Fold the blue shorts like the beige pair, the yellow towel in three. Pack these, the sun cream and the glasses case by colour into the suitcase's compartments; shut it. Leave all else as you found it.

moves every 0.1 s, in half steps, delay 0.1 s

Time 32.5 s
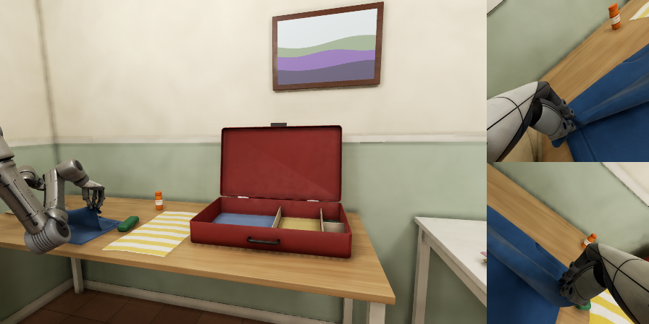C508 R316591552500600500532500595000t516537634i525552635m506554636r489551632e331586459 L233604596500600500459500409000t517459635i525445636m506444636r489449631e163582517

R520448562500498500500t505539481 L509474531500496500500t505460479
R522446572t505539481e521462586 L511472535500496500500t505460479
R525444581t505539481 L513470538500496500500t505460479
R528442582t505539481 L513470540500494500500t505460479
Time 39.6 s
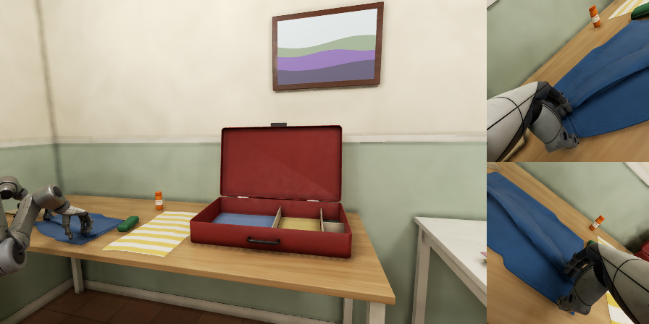C508 R309614525500600500533500594045t514521634i525582635m506581635r488582631e323588419 L226614577500600500452500412045t514480634i525419636m506419635r489418632e152586498

L497500495
hold
hold
hold
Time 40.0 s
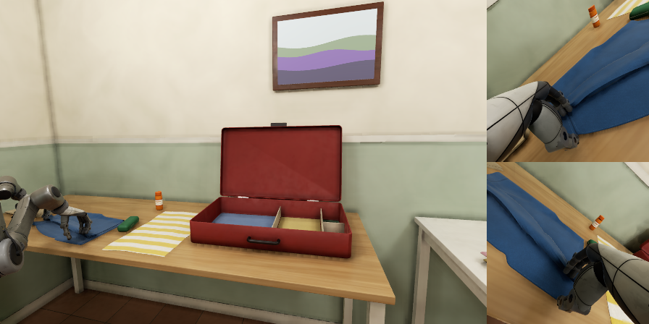C508 R309614523500600500533500594045t514521634i525582635m506581635r488582631e323588418 L226614576500600500452500412045t514480634i525419636m506419635r489418632e151586497

hold
R497490508498500501500 L505488502498502501500
R495480516495500503500 L513478507496502502500
R492472524492498502500 L520472513495502503500
R490472530490498503500e505508569 L525470514493502504500e521490552
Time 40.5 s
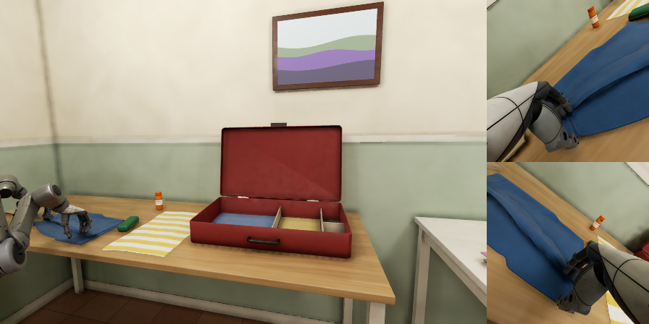C508 R308612525499600498533502594045t514521634i525582635m506581635r488582631e323589422 L227612577499600498452498413045t514480634i525419636m506419635r489418632e152586500

R487474538490500503500e504508579 L530472514492504506500
R486478543488500504500 L533476517490504507500
R481486552487500504500 L541486520487504506500
R481494561487500504500 L547494523487504506500
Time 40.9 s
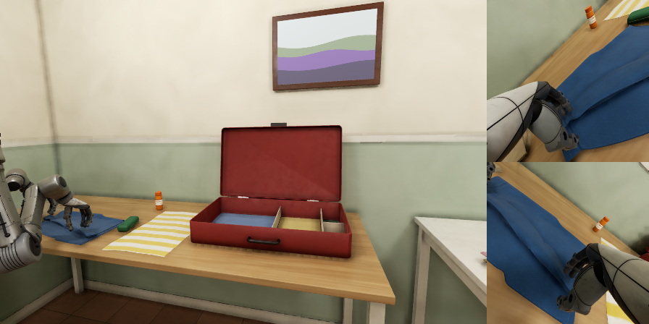C508 R306607532497600491533509594045t514521634i525582635m506581635r488582631e323590437 L232607580495600493450491414045t514480634i525419636m506419635r489418632e158584510

R479500569487500504500 L554500527488506508500
R479502573487500504500 L558502527488506508500
R479504569488500504500 L556504523489504505500
R479506562491500504500e501484578 L552506519491504504500
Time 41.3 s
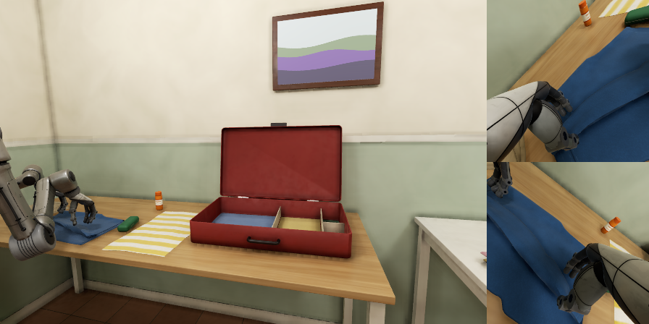C508 R302607546493598481532520592045t514521634i525582635m506581635r488582631e320590456 L243607585489598484448481417045t514480634i525419636m506419635r489418632e169581522

R485508546495500503500e517482556 L538506514495502503500
R488510530498500501500e519484538 L530508510496502502500
R492520515e509492513 L518518504
R495528507 L512528501
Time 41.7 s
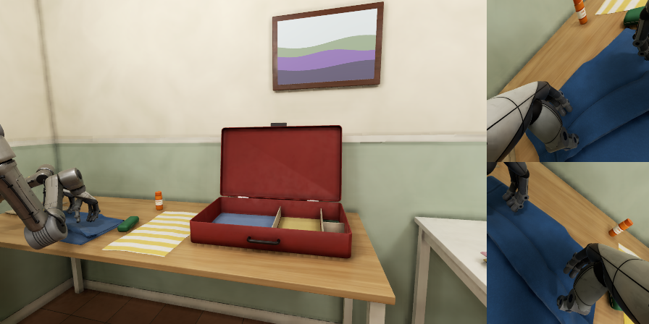C508 R299609556492597475532526591045t514521634i525582635m506581635r488582631e321587469 L252609589486597478447474419045t514480634i525419636m506419635r489418632e178579528

R498534501 L506534499
R498530501 L504532500
R500520500500500500500 L502520499
L499506498
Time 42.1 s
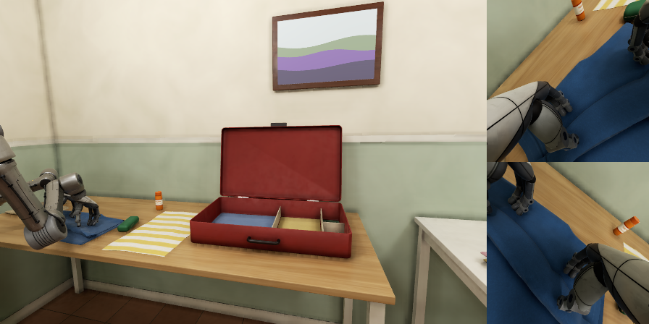C508 R298615558492597476532526591045t514521634i525582635m506581635r488582631e321587467 L254615589486597478447474419045t514480634i525419636m506419635r489418632e180579527

hold
hold
hold
R496498491 L494498492
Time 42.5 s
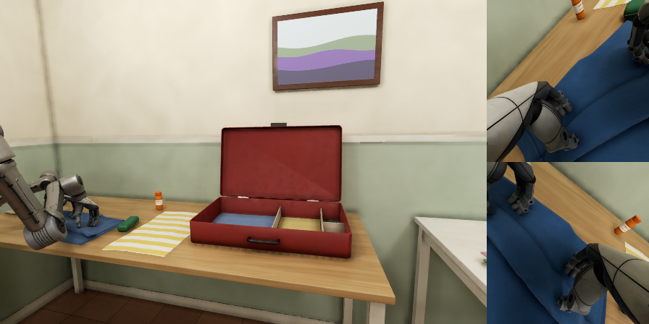C508 R298616558492597476532526591045t514521634i525581635m506581635r488582631e321588467 L254616589486597479447475419045t514480634i525419636m506419635r489418632e179579526

R492498484 L490498485
R487498479 L487498479
R487498478 L487498478
R486498476 L487498478
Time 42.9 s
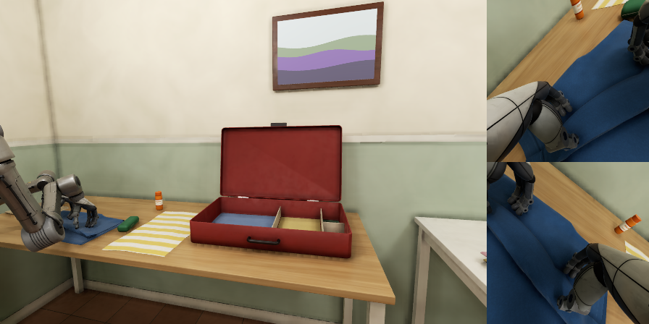C508 R296616555492597476532526591045t514521634i525582635m506581635r488582631e320588465 L252616586486597479447475419045t514480634i525419636m506419635r489418632e178580525

R486498476 L486500476
R485500474 L487500475
R485500474 L485498474
R485498474 L485498474499498503500
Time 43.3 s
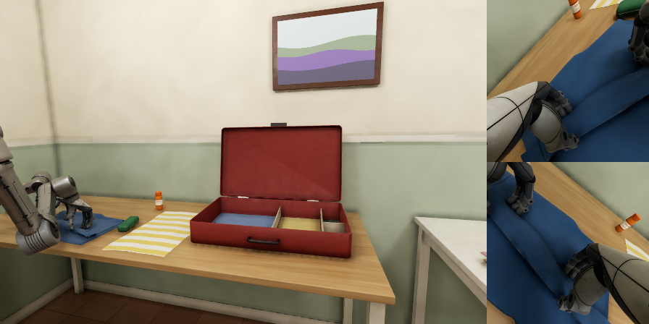C508 R293617550492597476532526591045t514521634i525582635m506581635r488582631e319589462 L249616582487597479446475419045t514480634i525419636m506419635r489418632e174582521

R485498474 L486498476
R486498476 L487500478
R487498478 L487500478
R487500479 L487500479
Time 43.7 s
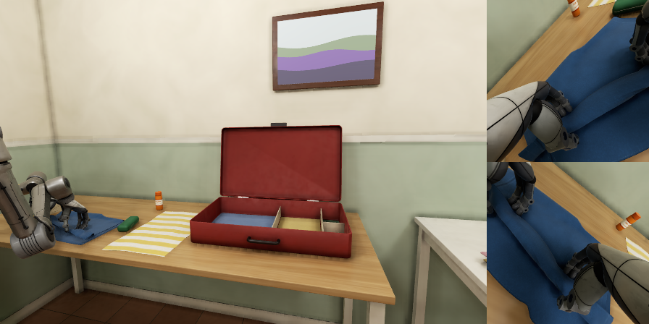C508 R290616545492597476532526591045t514521634i525582635m506581635r488582631e317591458 L246616577486597479448474419045t514480634i525419636m506419635r489418632e172584518

R489500483 L488498481
R495498489 L494498487
R497498495
hold
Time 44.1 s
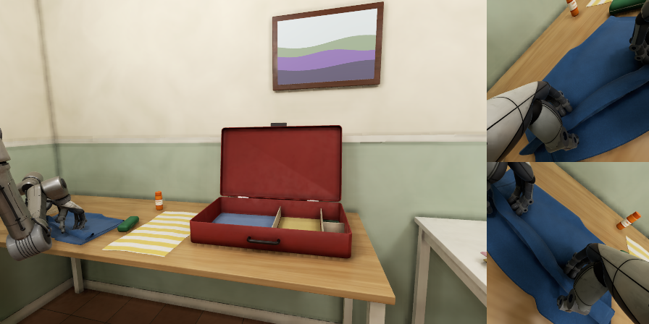C508 R289616543492597476532526591045t514521634i525582635m506581635r488582631e316591455 L244616574486597479448474419045t514480634i525419636m506419635r489418632e170585515

hold
hold
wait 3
R499498489 L497498490
R497498481 L496498482
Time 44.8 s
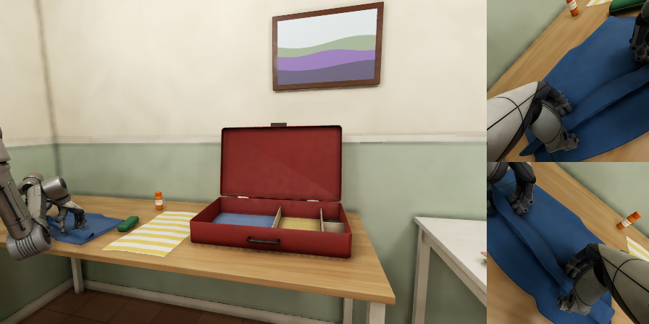C508 R289616543492597476532526591045t514521634i525582635m506581635r488582631e316591455 L244616574486597478448474419045t514480634i525419636m506419635r489418632e170585515

R496500475500502500500 L492498475
R494500474e504502482 L491498473
R493498472 L491498473
R495498471 L491500473
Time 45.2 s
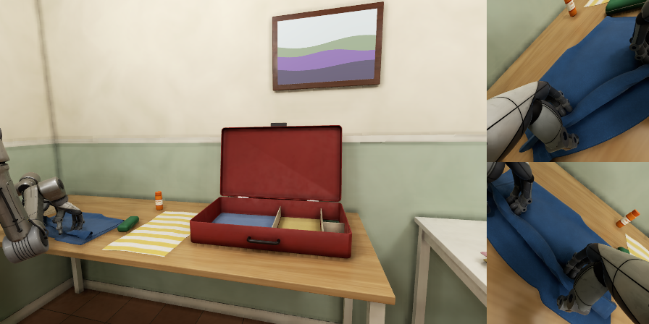C508 R288616539491597476533526591045t514521634i525582635m506581635r488582631e316592452 L243616570486597479447474419045t514480634i525419636m506419635r489418632e168586512

R496500469 L491500469
R496500469 L490500467
R495500467i500499500 L490498467
R493498468 L491498469
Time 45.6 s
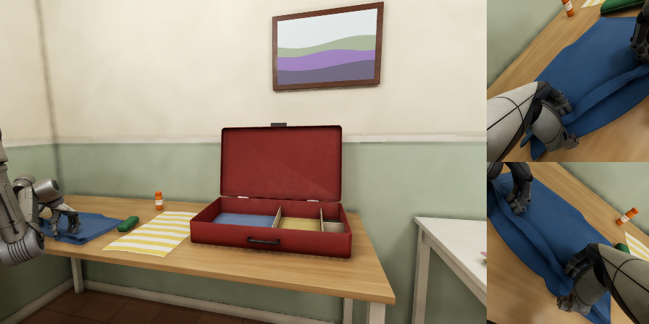C508 R287616533491597476532526591045t514521634i525582635m506582635r488582631e316592447 L241616565486597479447474419045t514480634i525419636m506419635r489418632e166587508

R494500470 L491498469499502498500
R494500470 L489500470
R494500470 L489500470
R494498470 L492500470
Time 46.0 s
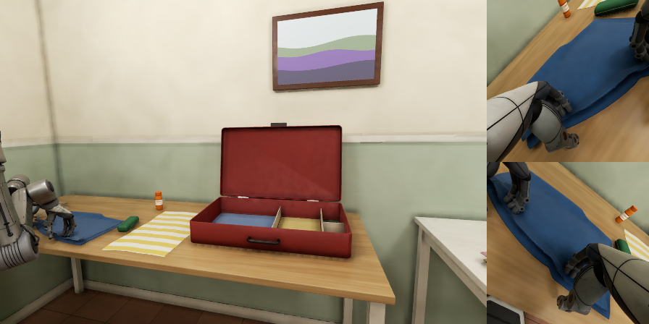C508 R285616527491597476532526591044t514521634i525581635m506582635r488582631e315592441 L239616558486597479447475419045t514480634i525419636m506419635r489418632e163588503

R495498471 L492498470
R496500473 L493498472
R495500476 L492498475
R496498479 L495498480
